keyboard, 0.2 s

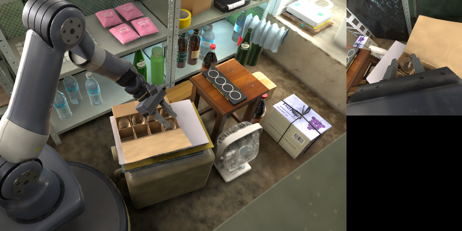R 25 768 561, 69 63 -35, -44 0 -90, 40. Base. Camera 1298, 4 80 60, 100 -5 0

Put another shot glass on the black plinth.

> f5 s1
